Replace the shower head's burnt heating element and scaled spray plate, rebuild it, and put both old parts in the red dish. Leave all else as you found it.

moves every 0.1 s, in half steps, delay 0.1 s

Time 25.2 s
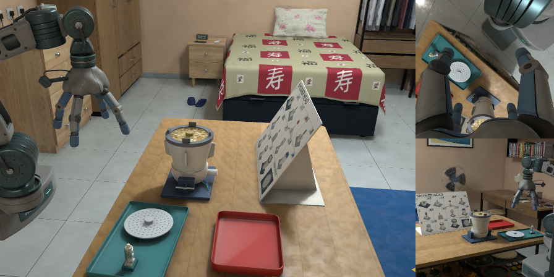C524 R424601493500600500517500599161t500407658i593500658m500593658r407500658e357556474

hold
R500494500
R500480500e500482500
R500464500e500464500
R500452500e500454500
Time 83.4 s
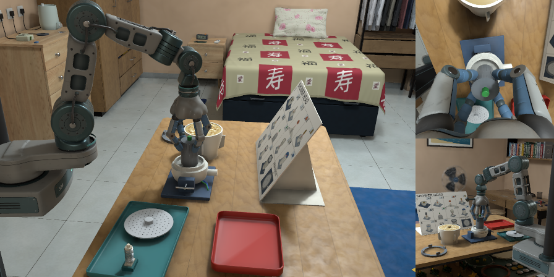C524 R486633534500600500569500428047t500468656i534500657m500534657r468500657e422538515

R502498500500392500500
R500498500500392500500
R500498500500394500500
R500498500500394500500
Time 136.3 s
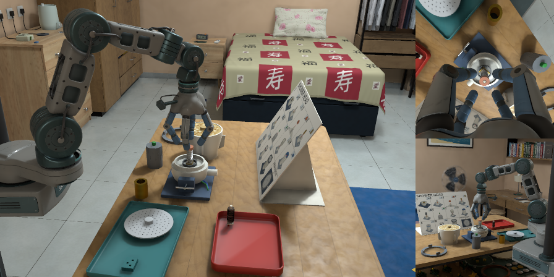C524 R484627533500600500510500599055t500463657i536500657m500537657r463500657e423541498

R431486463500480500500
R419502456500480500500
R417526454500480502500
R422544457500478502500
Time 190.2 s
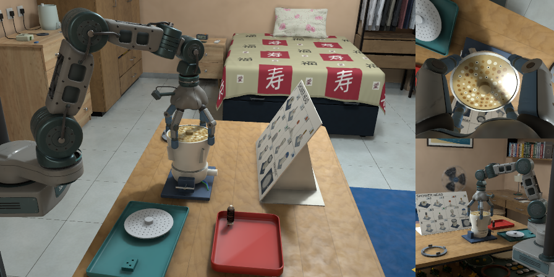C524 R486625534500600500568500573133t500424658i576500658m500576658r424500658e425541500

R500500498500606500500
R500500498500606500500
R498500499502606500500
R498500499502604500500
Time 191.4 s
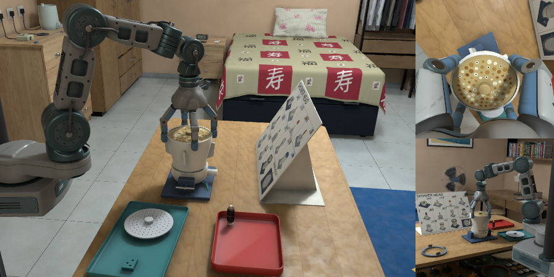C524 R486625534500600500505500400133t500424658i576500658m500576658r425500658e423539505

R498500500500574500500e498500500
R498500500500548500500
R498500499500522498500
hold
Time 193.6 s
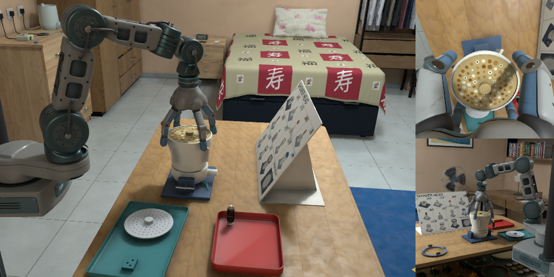C524 R486625534501600500567499426153t500414658i586500658m500586658r414500658e423540503

R500500500498392500500
R500500500498394500500
R500500502500394500500
R500500500500392500500
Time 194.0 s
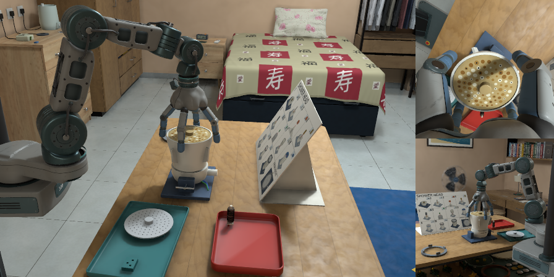C524 R486625534501600500600499495153t500414658i586500658m500586658r414500658e424540501

R500500500498392500500
R500500500498392500500
R500500500500394500500
R500500500500394500500e503506489
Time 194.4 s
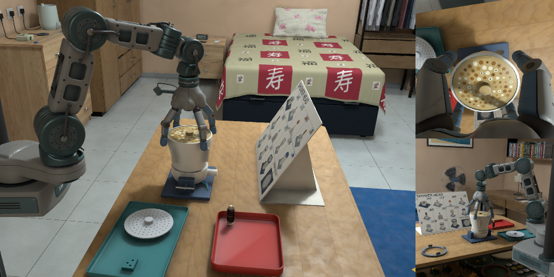C524 R486625534500600500573500568153t500414658i586500658m500586658r414500658e424541501

R500500500500392500500
R500500500500392500500
R500500500500392500500
R500498500500392498500
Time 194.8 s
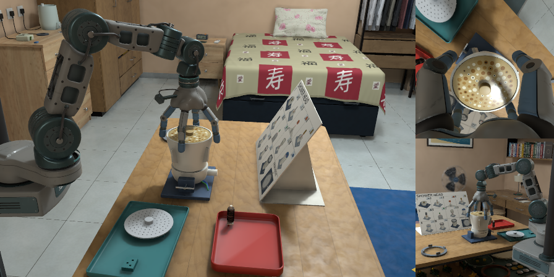C524 R486626534500600500503500600153t500414658i586500658m500586658r414500658e425542499

R500498500500394498500
R500500500498398499500
R500500500498418500500
R500500500500442500500
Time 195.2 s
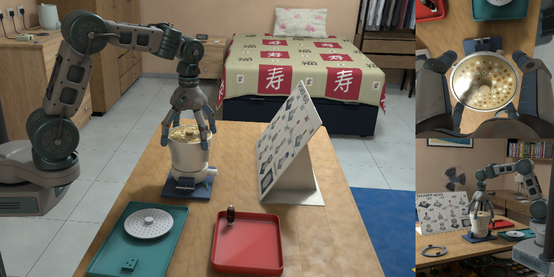C524 R486625534500600500433500574153t500414658i586500658m500586658r414500658e425542499

R500500500500470500500
hold
hold
hold
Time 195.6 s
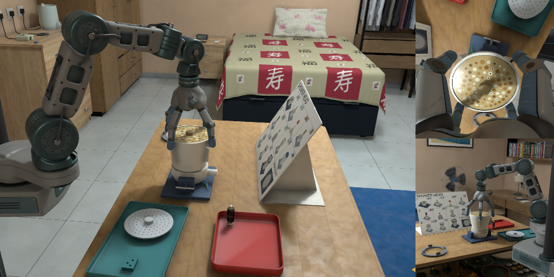C524 R486625534500600500420500560153t500414658i586500658m500586658r414500658e425543499

hold
Rt500512500i490500500m500489500r511500500
hold
Rt500511499i490500499m500490499r510500499
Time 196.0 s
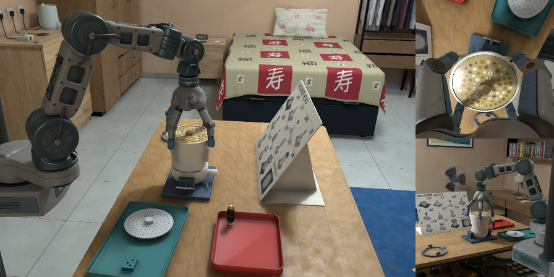C524 R486625534500600500420500560137t500422658i579500658m500578658r422500658e425543499

Rt500501500i501500500m500501500r499500500
Rt500509502i488500503m500487503r513500503
Rt500518503i474500503m500473503r527500503
Rt500523502i466500501m500466501r534500501
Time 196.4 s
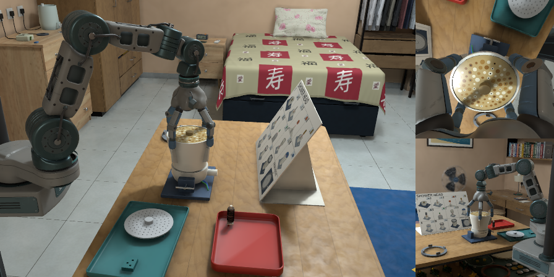C524 R486625534500600500420500560133t500424658i576500659m500576659r424500659e425543499

Rt500522501
R498500499500512500500
R498500500500534500500
R498500500500560500500
R500500500500584500500
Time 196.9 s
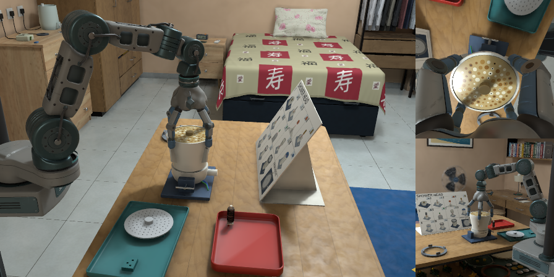C524 R486625534500600500431500573133t500424658i576500659m500576659r424500659e425542499

R500500500500598500500
R500500500500600500500
R500500500500600500500e500502498
R500500500500600500500
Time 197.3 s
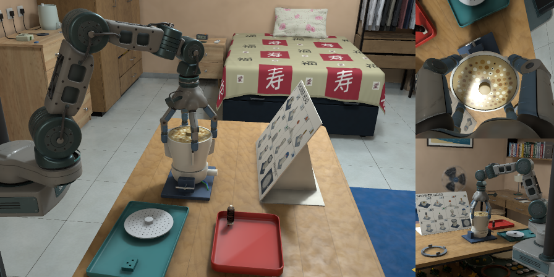C524 R486625534500600500495500600133t500424658i576500659m500576659r424500659e425542499

R500500498500600500500
R500500500500600500500
R500500500502600500500
R500500498502600500500
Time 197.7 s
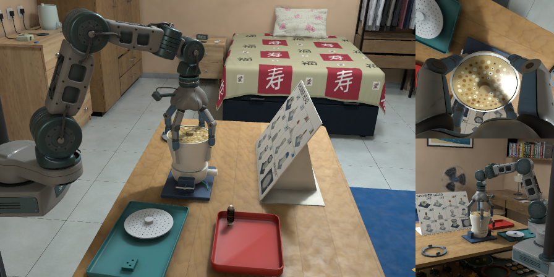C524 R486626534500600500564500577133t500424658i576500659m500576659r424500659e425541500

R500500500500600500500
R500500500500600500500
R500500498502600500500
R500500498502600500500
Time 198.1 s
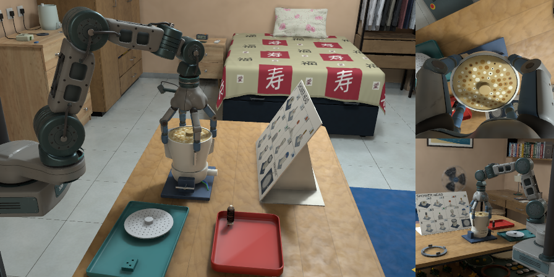C524 R486626534500600500599500514133t500424658i576500659m500576659r424500659e424541501

R500500498500600500500
R500500498500600500500
R500500498502598500500
R500500498502592500500e498500499
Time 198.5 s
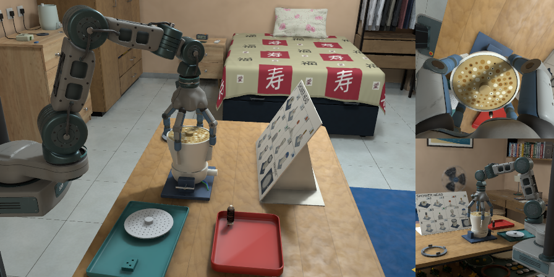C524 R486626534500600500583500444133t500424658i576500659m500576659r424500659e424540503

R500500498500582500500
R500500498500570500500
R500500498500558498500
R500500498500548498500
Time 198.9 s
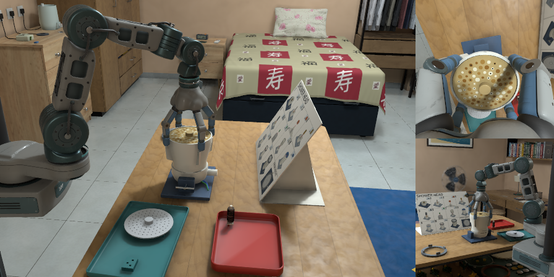C524 R486626534500600500538500408133t500424658i576500659m500576659r424500659e424540504

R500500498500542500500
R500500498500534500500
R498500499500530498500
R498500499500526498500
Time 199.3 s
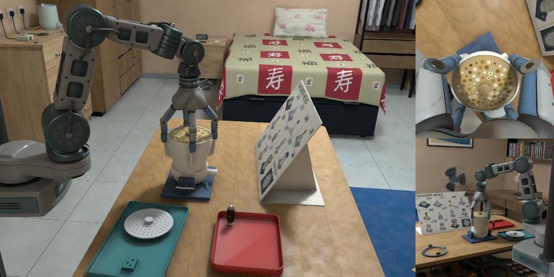C524 R486626534500600500511500401133t500424658i576500659m500576659r424500659e423539505

R500500498500522500500
R500500498500516500500
R500500500500498500500
hold
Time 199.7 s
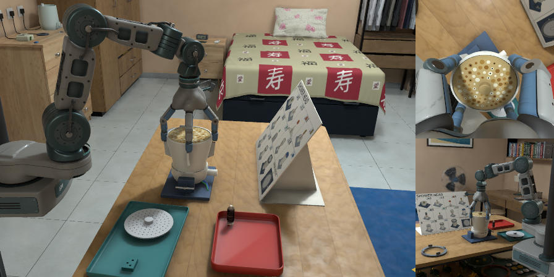C524 R486626534500600500503500400133t500424658i576500659m500576659r424500659e423540505

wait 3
R500498500t500515501i478500501m499477501r523500501
Rt500504501i494500501m500493501r506500501
R500496500t500499500i501500500m500501500r499500500
R498494500t500497500i503500500m500503500r497500500
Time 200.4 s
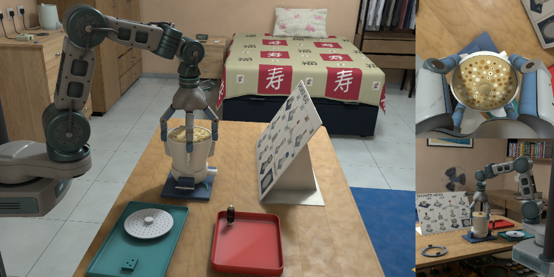C524 R486626534500600500505500400136t500423658i578500659m500577658r423500659e423540505

R498486500t500494500i505500500m500505500r495500500
R498474500t500489500i510500500m500510500r490500500
R500468500t500492500i509500499m500508499r493500499
R500466500i504500499m500504499
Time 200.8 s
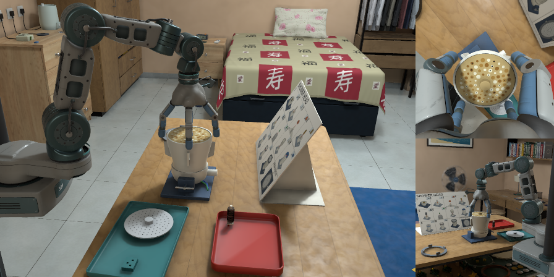C524 R486621534500600500504500400155t500412658i587500658m500586658r414500658e422539504

R500474500r499500499
R500484500
Rr499500500
Rm500501500
